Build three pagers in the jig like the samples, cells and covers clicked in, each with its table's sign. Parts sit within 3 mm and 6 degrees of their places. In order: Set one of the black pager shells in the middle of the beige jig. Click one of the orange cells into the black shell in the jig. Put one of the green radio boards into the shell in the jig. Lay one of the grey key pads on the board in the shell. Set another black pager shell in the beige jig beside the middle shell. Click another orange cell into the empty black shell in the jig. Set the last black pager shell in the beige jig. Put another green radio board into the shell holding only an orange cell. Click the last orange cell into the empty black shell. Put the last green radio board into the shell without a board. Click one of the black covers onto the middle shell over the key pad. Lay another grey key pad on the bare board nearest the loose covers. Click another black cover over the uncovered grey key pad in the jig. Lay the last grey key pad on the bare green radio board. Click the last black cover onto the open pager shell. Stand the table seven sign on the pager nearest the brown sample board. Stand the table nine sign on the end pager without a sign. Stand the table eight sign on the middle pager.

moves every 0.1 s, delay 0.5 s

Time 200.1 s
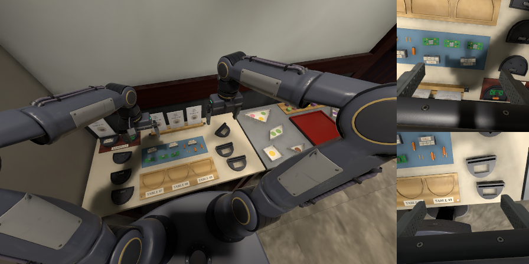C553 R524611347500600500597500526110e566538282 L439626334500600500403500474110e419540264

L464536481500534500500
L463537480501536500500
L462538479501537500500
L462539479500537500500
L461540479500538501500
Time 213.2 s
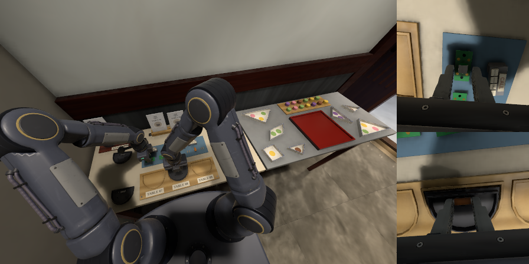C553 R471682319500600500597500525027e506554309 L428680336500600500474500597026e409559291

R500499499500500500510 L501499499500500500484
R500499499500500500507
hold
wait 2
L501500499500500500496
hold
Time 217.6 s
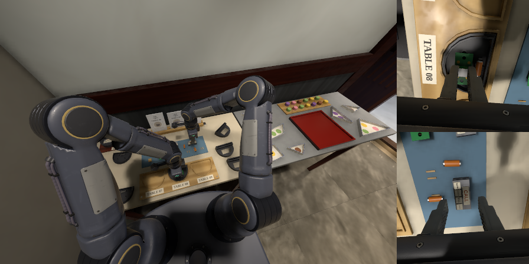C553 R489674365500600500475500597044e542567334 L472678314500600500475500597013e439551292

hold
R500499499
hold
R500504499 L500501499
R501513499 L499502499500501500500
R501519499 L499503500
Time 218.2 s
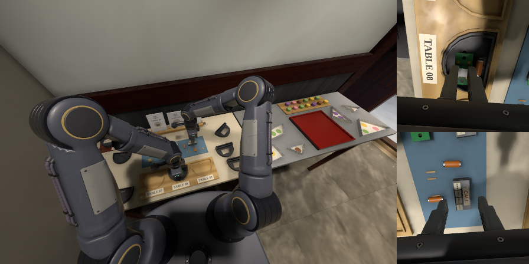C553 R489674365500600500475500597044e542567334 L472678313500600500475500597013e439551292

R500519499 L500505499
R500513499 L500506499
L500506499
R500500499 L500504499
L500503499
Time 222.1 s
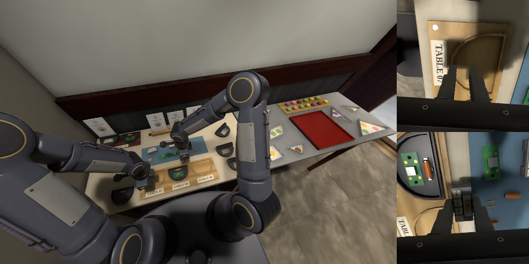C553 R478674333500600500476500597027e532558326 L435675299500600500479500598018e417546276

R500500496e498500500 L476498489
Re501501501 L489498495
L497499498
hold
hold
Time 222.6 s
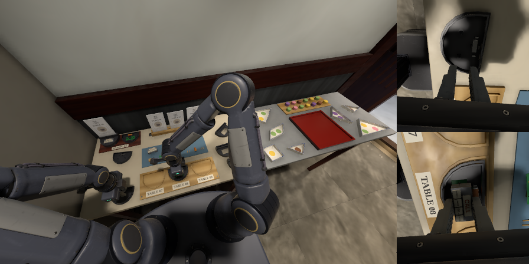C553 R472675314500600500476500597027e521555320 L406674288500600500480500598018e404545255

hold
hold
L502499500
R502500500
hold
hold
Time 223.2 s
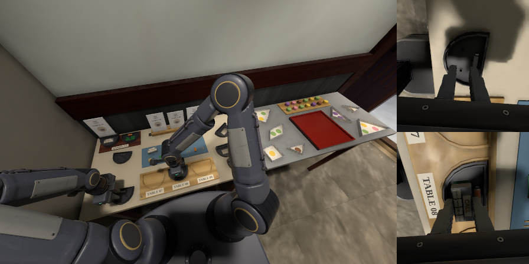C553 R472675314500600500476500597027e521556320 L403674287500600500481500598018e403544253

hold
R501502499 L501502500500500500540
R501505498 L501504500500500500540
R501506498 L501505500500500500540
R501506499 L501505500500500500540
R501506500 L501505499500500500540
R501505500 L500505499500500500540
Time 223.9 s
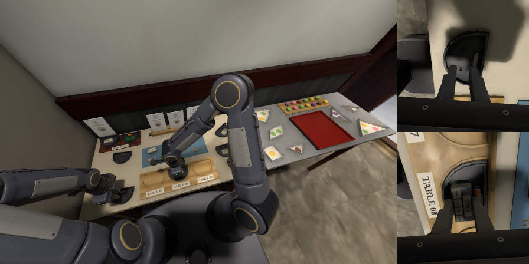C553 R472675314500600500476500597027e521556320 L403674287500600500481500598018e403544253

R501503499 L500504500500500500540
R501502499 L501504500500500500530
L501505500
L501505499
L501505500
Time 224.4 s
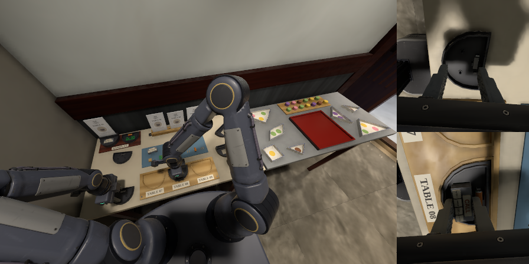C553 R472679314500600500476500597027e518557321 L403677287500600500481500598051e402546257

L501506500
L500508500
L500510499
L501507499
hold
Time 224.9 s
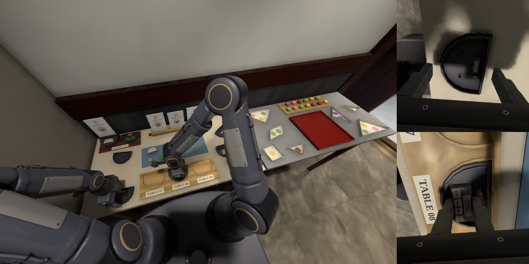C553 R472680314500600500476500597027e518558321 L403680287500600500481500598088e400548260

hold
hold
R501500499500500500510 L501499499500500501477
R501500499500500500509
hold
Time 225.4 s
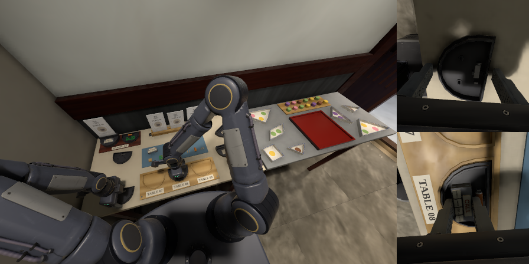C553 R472680314500600500476500597027e518558321 L403685287500600500481500598088e399551266

hold
hold
hold
L501500500501500500494
hold
hold
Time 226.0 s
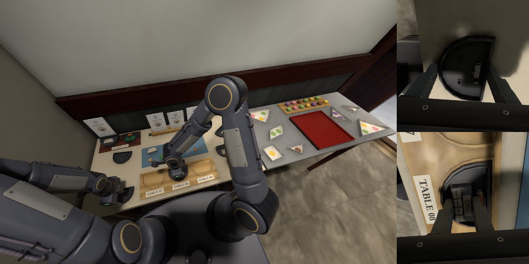C553 R472680314500600500476500597029e517558321 L403685287500600500481500598070e400550267

R500494500501500500504 L501495500
R501488502 L502490500
R502484510 L507485502
R504485522500501500500 L515484506
R506491537499502500500 L529488514499499500500
R506498548 L540494521500498499500
R507502552500502500500 L545497523500497499500
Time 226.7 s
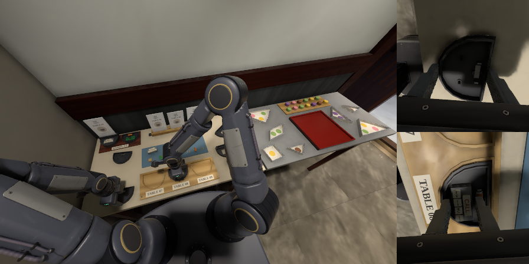C553 R472678314500600501476500597036e519556320 L403683287500600500481499598070e400549264

R507502551501502500500 L545497522500497500500
R507501549501502500500 L544497522500498500500
R507502547 L543498521500498500500
R505501537500501501500 L533499516
R503501527 L524498511501499499500
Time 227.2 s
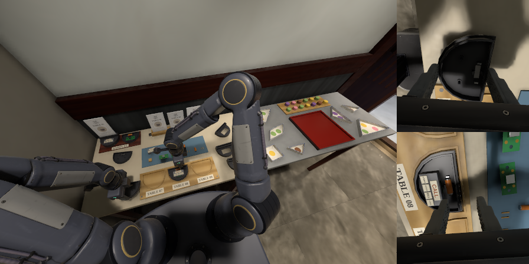C553 R474674330500600500477501597040e527558325 L414678294500600500479500598070e406546266

R502500513501501500500 L512499505
L504499501
hold
R500499499
hold
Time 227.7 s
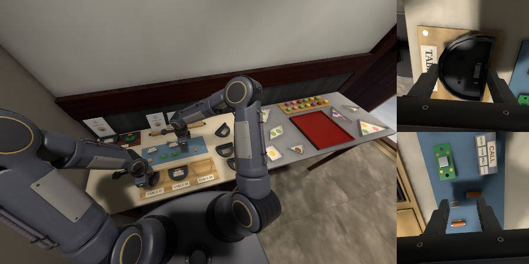C553 R477675356500600499481501598040e533567333 L438677305500600500475500597070e418547279

hold
hold
L499500499
hold
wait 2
R500509499 L500506500
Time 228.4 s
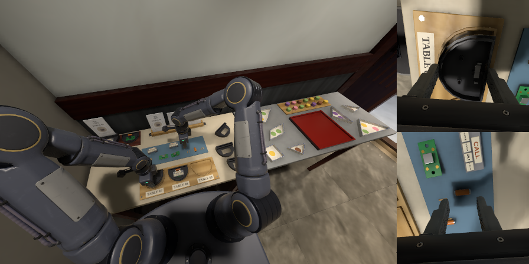C553 R478675359500600500481500598040e533567333 L440677306500600500475500597070e418547280

R500518499 L500512500
R501521499 L500513500
R501516499 L500509499
R501509499 L500506499
L501504499
hold
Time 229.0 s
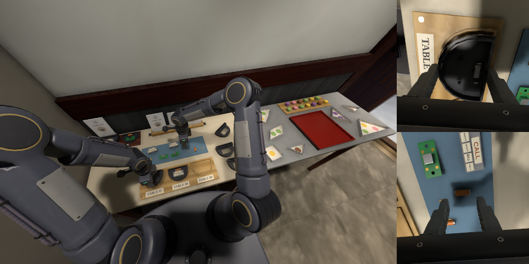C553 R477677359500600500481500598040e532568334 L439678306500600500475500597070e418548281

L500501499
hold
hold
L500494499
L500488499
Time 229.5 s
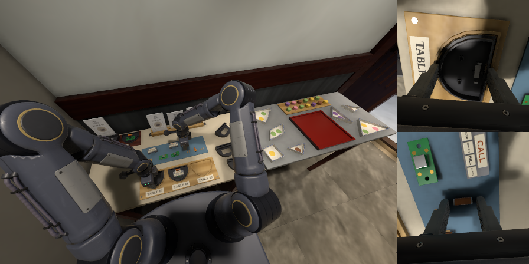C553 R478684359500600500481500598040e530571336 L439683306500600500475500597070e421550286

L501485499
L500487498
L500491499
hold
hold
L501500499
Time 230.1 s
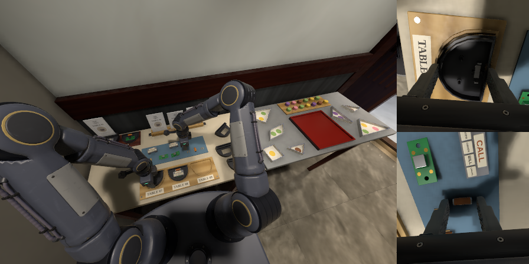C553 R478684359500600500481500598040e530571336 L439679306500600500475500597070e420549283

R500499499500501500460 L501501499
L501506499
L501511500
L500512500
L500509499500499500500
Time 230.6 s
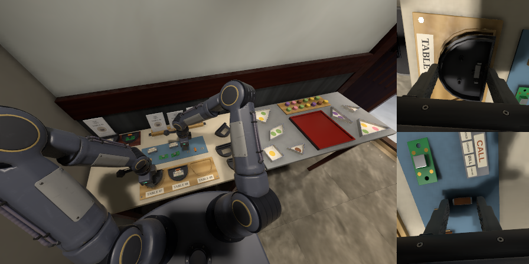C553 R478684359500600500481500598040e530571336 L439677306500600500475500597070e418547279

L500506499
L501505499
hold
hold
L500499499
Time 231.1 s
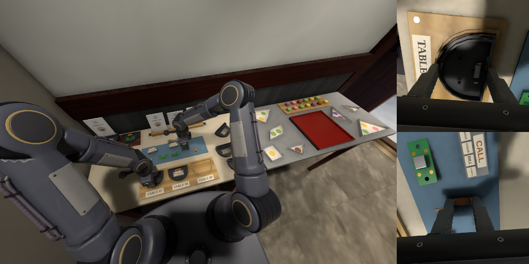C553 R478684359500600500482500598027e530571336 L439681306500600500475500597070e420549284

hold
hold
hold
L501500499500500500514
hold
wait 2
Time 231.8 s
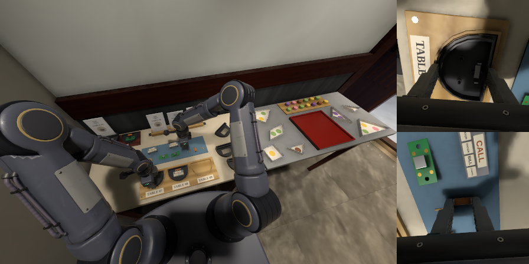C553 R478684359500600500482500598027e530571336 L439683306500600500474500597070e421550286

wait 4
R501495499 L500496499500500500504
R500490499 L499491500
R497482495500503500500 L492487504500501500500
R491478489500509500500 L483486509
R482482477500519500500 L472489516500502500500
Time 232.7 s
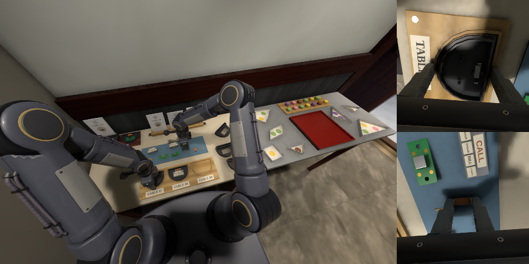C553 R478684359500600500482500598027e530571336 L439683306500600500474500597084e421550286

R473491466500529500500 L462494522500503500500
R467496460500535500500 L456497526500503500500
R466499457500537500500 L456497526501503501500
R467500458500538500500 L458497524501503501500
R466500457500538500500 L458497525500503500500
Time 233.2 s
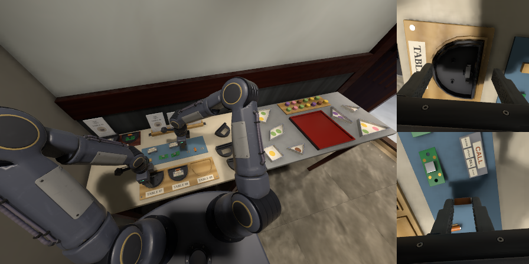C553 R475676356500600500492500600027e530567333 L434677309500600500475500597088e415549280

R466501457500538501500 L457497526500503500500
R467502458500538501500 L457497526500503501500
R469502461500535500500 L459496524501503501500
R474502467500530500500 L463496522501502501500
R482504476500522501500 L470497518500502501500
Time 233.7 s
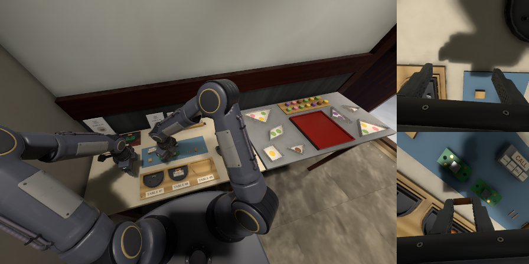C553 R455675331501600500562499579027e508560318 L408676325501600500481500598088e400555277

R490506486500513501500 L480498513
R496504494 L490498507
L498499502501500500500
R501499499500500500500
hold
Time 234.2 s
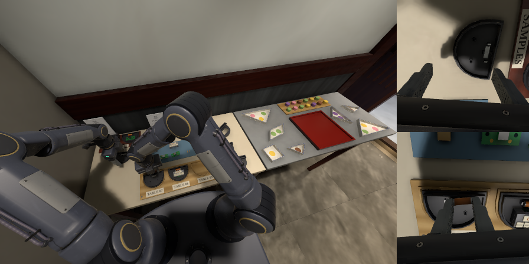C553 R440677313501600500595499531027e492560303 L387674338500600500486500599088e393563280

hold
L501499499
L502499499
hold
hold
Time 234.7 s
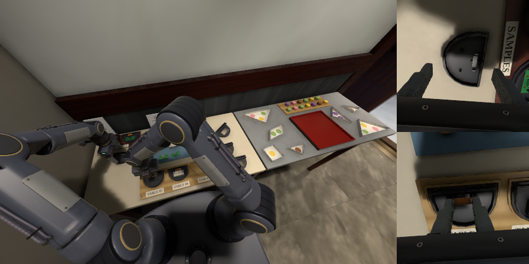C553 R438678311500600500597500526027e490561302 L384674340500600500487500599088e392564280

hold
R502501499 L501510500
R502502499 L501521500
R501505499 L501524500
R501507499 L501519500
R501507499 L501511499
R501507499
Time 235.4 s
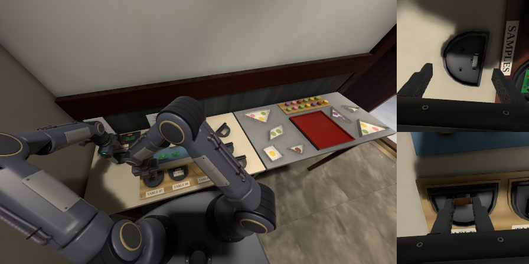C553 R438678311500600500597500526027e490561302 L384674340500600500487500599088e392564280

R501509499
R501510499
hold
hold
R502504499
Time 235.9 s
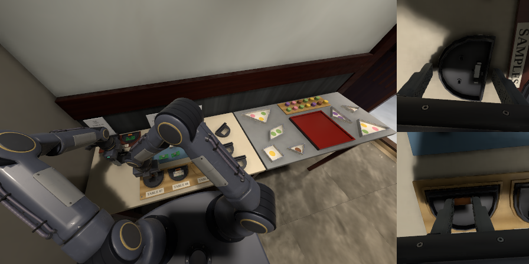C553 R438681311500600500597500526027e489562302 L384684340500600500487500599088e390570285

R502501499
R502500499
hold
hold
hold
R501500500500500500510 L501499499500500500477
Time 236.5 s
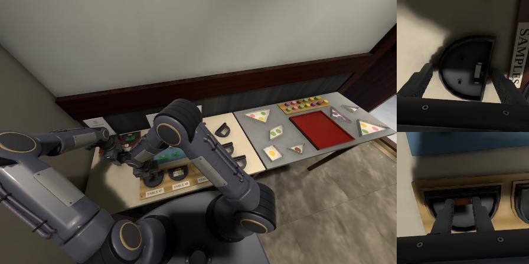C553 R438682311500600501597500526027e488563302 L384685340500600500487500599088e390570285

R501500500500500500507
hold
hold
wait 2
R501499499 L501499500500501500494
hold
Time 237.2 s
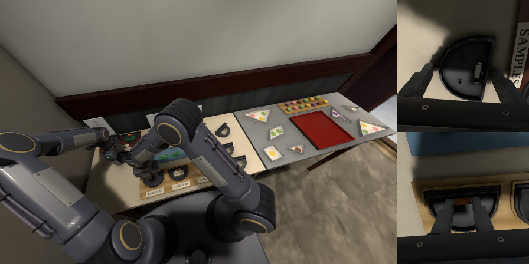C553 R438682311500600500597500526027e488563302 L384684340500600500487500599079e390570285

hold
hold
R501495499 L501495499
R503490500 L503490499
R512486502 L511484498500499501500
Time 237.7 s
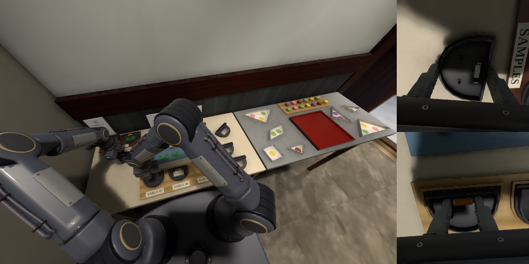C553 R439682311501600500597499526034e488563302 L384684340500600500487500599070e390570285

R524484505 L522480497
R540485510 L540482495500499500500
R552487514e539480512 L555488493500498500500
R561488516e545480512 L564492491500498500500
R562489516 L564493491500498500500
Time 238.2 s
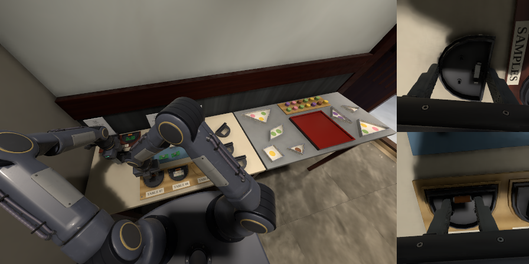C553 R439679311500600500597500526034e489561302 L385682340500600500487500599070e391569284

R563489516 L565494490
R562489515 L566496491500498499500
R562489516 L566497491
R562489516 L566496491499498500500
R563489516 L565496490500498500500
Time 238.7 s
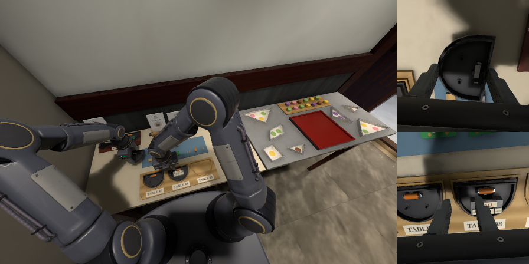C553 R468671319500600500597500526034e512549306 L414674336499600500484499599070e404557284

R561490515 L563497490500498499500
R561490515 L564498490500498499500
R560489516 L565498491500498500500
R562489516 L566499491500498500500
R559489515 L562500491500498499500
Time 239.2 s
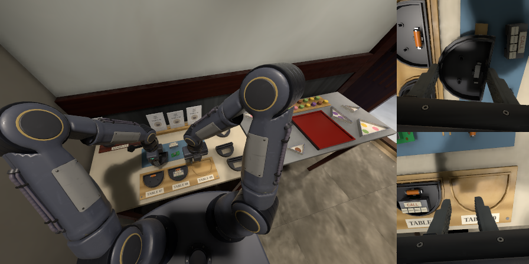C553 R501665328500600500596500526034e539542304 L450672331499600500480500598070e422553290

R557489515 L559503492500498499500
R551490513 L554506492
R540492511 L542509493500499500500
R527495507 L526509496
R513497503 L512505498500499499500
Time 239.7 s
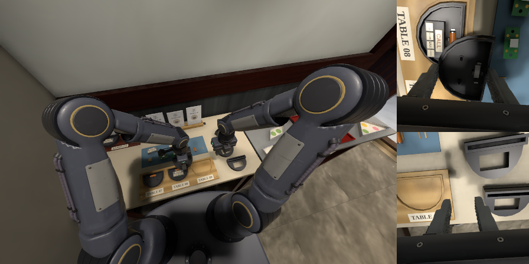C553 R535660336500600500597500526034e560540294 L485672326499600500476500597070e444554296

hold
hold
hold
hold
hold
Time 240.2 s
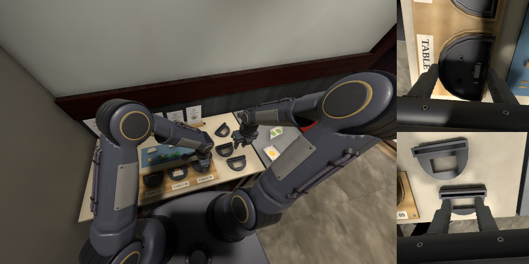C553 R554656341500600500597500526034e565540289 L504676324499600500475500597070e458558299

L499500499
R498499499 L498500499
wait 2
L499499499
hold
L499503499
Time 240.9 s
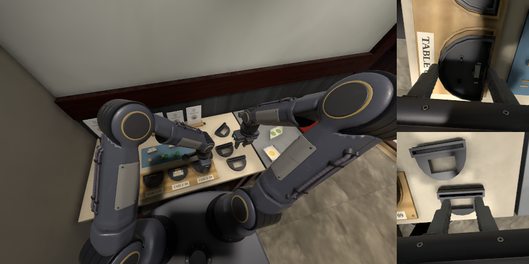C553 R554656341500600500597500526034e565540289 L504676324500600500474500597070e459559299

L500509498
L500512498
L500511499
L499508499501500500500
L499505499
L499503499
hold
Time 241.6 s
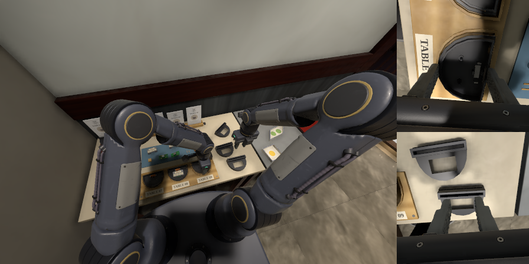C553 R553656341500600500597500526034e565540289 L504679323500600499474500597070e460559300

hold
L499499499
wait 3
L500500499500500500514
hold
hold
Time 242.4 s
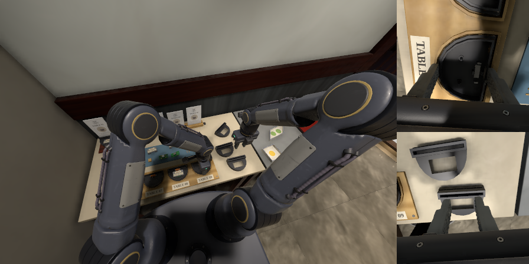C553 R553656341500600500597500526034e565540289 L504682323500600500474500597070e462561301

hold
hold
L499499499
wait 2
R490502501500494500506 L500496499
R480505503500486500500 L498491499
R469509505500477500500 L490486502
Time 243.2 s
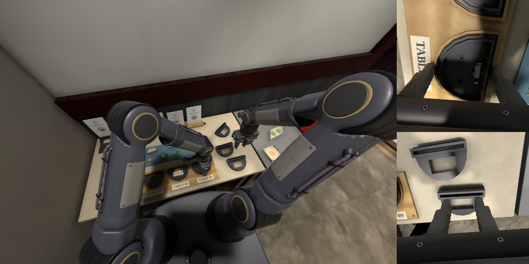C553 R553656341500600500597500526034e565540289 L504682323500600500474500597084e462561301

R460511506500470500500 L480484505
R455513507500466500500 L465487509
R451515509500463500500 L451490513
R449515509500462500500 L443492516
R448515509500462500500 L441494516
R450514508500463501500 L442496515
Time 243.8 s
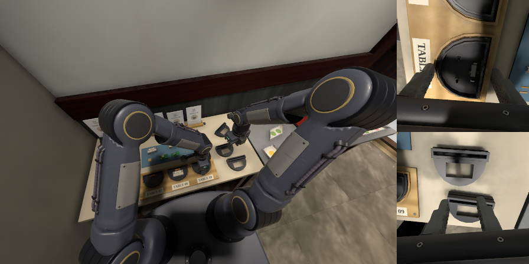C553 R543659344500600500587500550040e563541295 L501678324500600500474500597084e459559300

R451514508500463501500 L443498516
R456513508501466500500 L447499515
R461512507501470500500 L452499513
R469509505500476501500 L462499510
R480505503500484501500 L476499507
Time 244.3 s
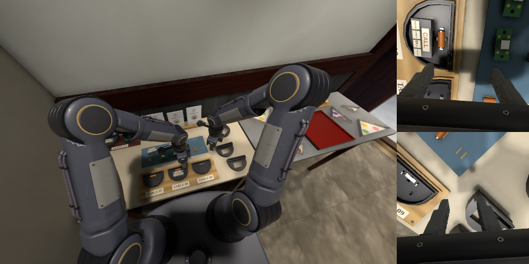C553 R517668349501600500533500594040e552547312 L474674332500600500474500597084e439555297

R490502501 L489499503
R497500500501498500500 L497499500
hold
hold
hold
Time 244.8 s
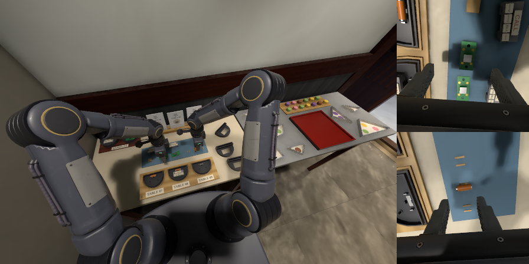C553 R496674353500600499477501597040e541557325 L449673340500600500474500597084e422557295

hold
R501500499 L501500499
R502500499 L502500499
hold
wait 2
R500508499500501500500 L500509499500500500460
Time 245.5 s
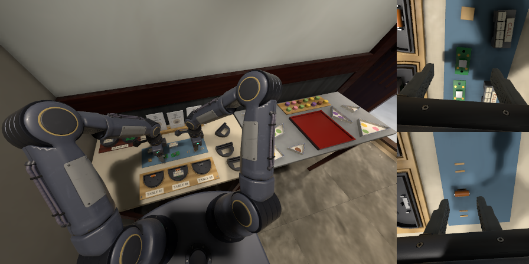C553 R494675353500600500473500596040e539558326 L447673340500600500474500597084e420557294

R501518499500503500500 L500519500500500500460
R501520499 L500521500500500500460
R500516498 L500516499
R500508499 L500508499500500500460
L500502499500500500462
R500500499 L500500499
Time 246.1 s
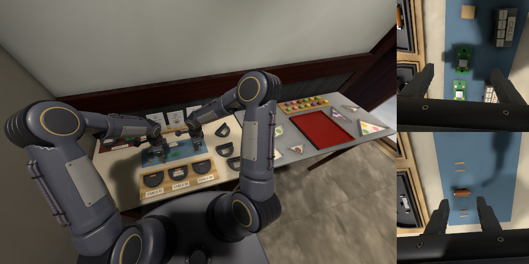C553 R495676353500600500474500597040e539559327 L447675341500600500474500597084e421558296

hold
hold
hold
R500499499500500500460 L500499499500500500484
hold
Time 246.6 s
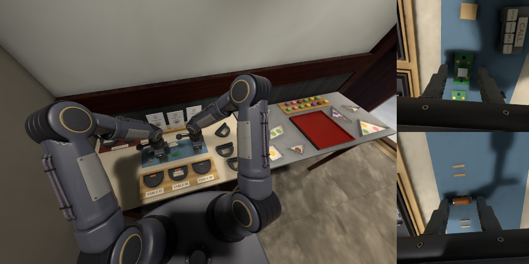C553 R495684353500600500476500597040e536562330 L447682341500600500474500597038e422562300

hold
hold
L500499499501500500496
hold
hold
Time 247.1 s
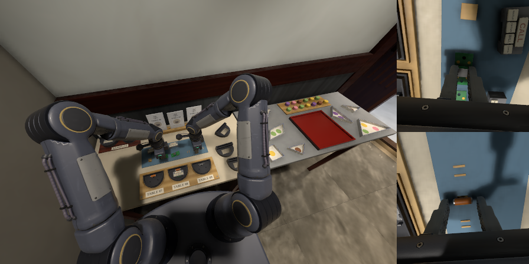C553 R495684353500600500476500597040e536562330 L447682340500600500474500597013e422562300

hold
R500495500 L501495499
R501490499500501500500 L500491498
R502487496500506500500 L498490489
R503487492500513500500 L496491479
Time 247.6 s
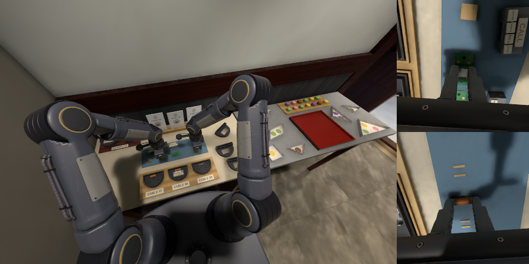C553 R495684353500600500476500597027e536562330 L447682340500600500474500597013e422561299

R504491486500522500500 L494492469
R505494481500531500500 L492492460
R507495479500535500500 L492494456499500500500
R508496478500537500500 L492496455
R508497478500538500500 L492498457
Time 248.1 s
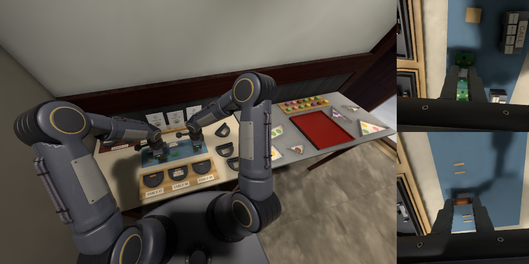C553 R495680352500600500482500598027e537560328 L446679337500600501474499597013e421559297

R507497477500539500500 L492500461
R507497478500538500500 L494503472
R508498479500537500500 L497505483
R507499480500534500500 L499504492
R506501482500530500500
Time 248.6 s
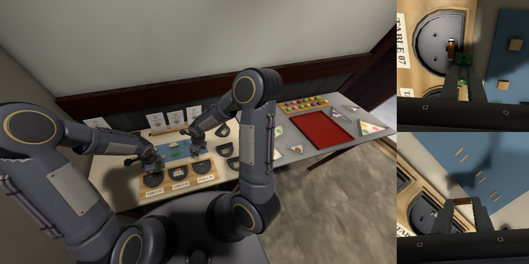C553 R499677342500600500543500590027e534552320 L442676316500600500474500597013e419550285

R504503487500522500500
R503505492500513500500
R502504496499506500500
hold
hold
